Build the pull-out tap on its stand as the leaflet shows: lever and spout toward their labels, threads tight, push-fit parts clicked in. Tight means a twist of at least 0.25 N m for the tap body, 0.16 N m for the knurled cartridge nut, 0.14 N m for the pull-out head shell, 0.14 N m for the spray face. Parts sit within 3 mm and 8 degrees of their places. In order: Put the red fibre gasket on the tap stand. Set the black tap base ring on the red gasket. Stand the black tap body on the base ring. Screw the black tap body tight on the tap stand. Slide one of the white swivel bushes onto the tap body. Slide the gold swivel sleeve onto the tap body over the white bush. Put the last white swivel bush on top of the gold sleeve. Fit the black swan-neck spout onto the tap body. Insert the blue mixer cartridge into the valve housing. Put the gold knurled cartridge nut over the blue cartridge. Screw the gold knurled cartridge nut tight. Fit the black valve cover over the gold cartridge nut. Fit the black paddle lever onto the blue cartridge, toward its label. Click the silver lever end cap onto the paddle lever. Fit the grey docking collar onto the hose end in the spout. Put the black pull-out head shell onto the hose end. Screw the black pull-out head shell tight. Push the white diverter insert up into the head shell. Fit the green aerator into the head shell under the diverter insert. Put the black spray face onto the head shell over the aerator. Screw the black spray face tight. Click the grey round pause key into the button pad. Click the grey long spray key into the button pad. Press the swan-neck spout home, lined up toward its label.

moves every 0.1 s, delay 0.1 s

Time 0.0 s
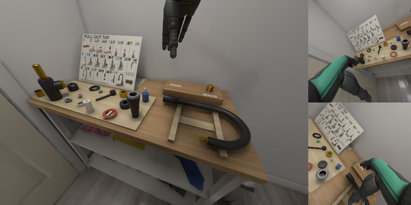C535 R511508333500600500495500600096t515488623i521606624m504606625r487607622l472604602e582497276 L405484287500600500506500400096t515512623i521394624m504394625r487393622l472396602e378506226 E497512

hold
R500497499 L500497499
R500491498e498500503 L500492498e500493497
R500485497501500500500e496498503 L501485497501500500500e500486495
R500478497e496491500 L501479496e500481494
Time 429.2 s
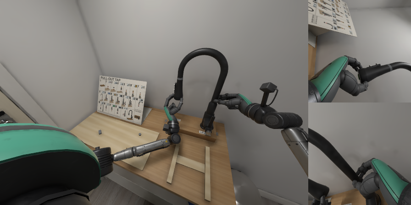C536 R575574356432541561567500574017t522530623i523563625m506562625r490542558l479541553e589586229 L528579373560443556567497426046t522482623i524421625m505420626r490457556l478458551e443596296 E532531

Rt497504499r500499503l500499503 L501518501t496511501i500490500m501491499r500501502
Ri500498500 L500517501t495510502i499491500m501493500r500502506l501502505
Ri500498500m500499499r500500502 L499515501t496506501i499497500m501497500r500501504l501501503
L499509501t497502500l501501505
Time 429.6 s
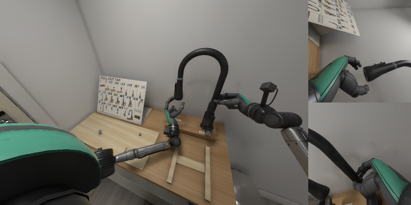C536 R575574356432541561567500575020t520528623i523564625m506563624r490541561l478540556e589586229 L529585373560443557567497426066t517493624i524411625m506412626r490459560l478460554e445597295 E532531

Rt500506499 Lr500499504l500501504
Rt500508499i500497499m500498500 L500501501l500501504
Rt501509498i500496499 Ll500500502
Rt502510498m500498500 Lr500500502
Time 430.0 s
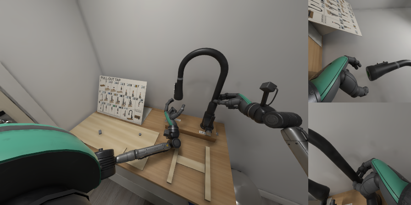C536 R575574356432541561567500575020t520529624i523564625m506562624r490541562l478540556e589586229 L529587373559443557567497426066t515493624i524412625m506412626r490459564l478461559e446597295 E532531

Rt502511498i500495499m500497499 Lt500503501i499498501m500505498r500501501
Lt500508501i497491501m499520490r500501501
Ri499495499r500500499 Lt500514500i494486499m499539470
Lt500515498i493487497m500535456
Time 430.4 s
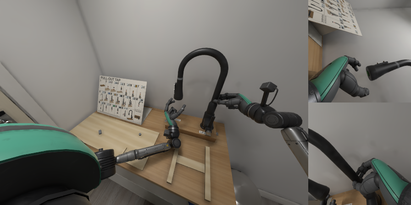C536 R575574356432541561567500575019t521529624i523564625m506562624r490541562l478540556e589586229 L529587373560443557567497426068t515499625i521405626m505428618r490459566l478461559e446597295 E532531

Li495492498m501519463
hold
hold
Lm500500498
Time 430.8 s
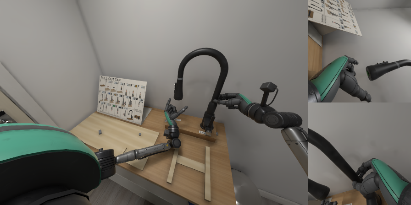C536 R575574356432541561567500575019t521529624i522564625m506562624r490541561l478540556e589586229 L529587373560443557567497426071t515512623i515394624m506456576r490460566l478461559e446597295 E532531

hold
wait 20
L490502498496502494500t500491502i500509502
L479502493492504488500t500485502i500514502
L469502489489504482500t500485499i500515497
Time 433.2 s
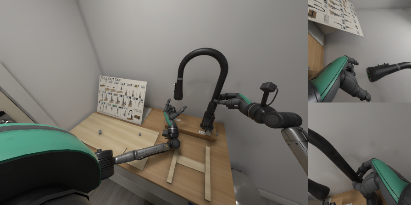C536 R575574356432541561567500575019t521529624i522564625m506562624r490541561l478540556e589586229 L525587372556442558565488425059t515504625i515404626m506456574r490460566l478461559e442597293 E532531

L464501488488504478500t500489494i500511492
L460502487486505472500t500491488i500510485
L457504486485505467500t501490485i501511486
L455508487485504463500t501490488i501510491
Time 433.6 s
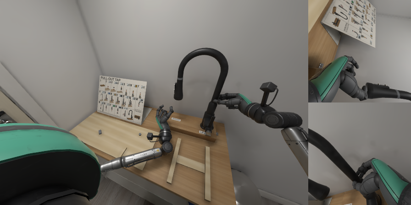C536 R575574356432541561567500575019t521529624i522564625m506562624r490541561l478540556e589586229 L510588367541436566551456426037t516490616i516419613m506456574r490460566l478461559e432598288 E532531

L456512489485503461500t501487493i501510497
L459516491486501459500i501506500e474494482
L462519493486500458500t500496499i501505500e477493482
L464521495487500458500
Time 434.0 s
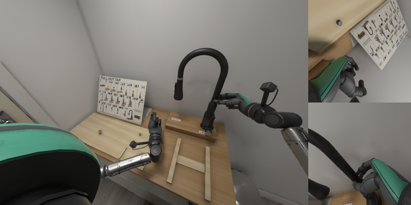C536 R575574356432541561567500575019t520529624i522564625m506562624r490541561l478540556e589586229 L489595362502439580506421439017t517476606i517431608m506456574r490460566l478461559e417595278 E532531

L466521496487499459500
L467522497487497459500t500499500
L469522497487495458500t501498500
L471521498487493459500t500500501
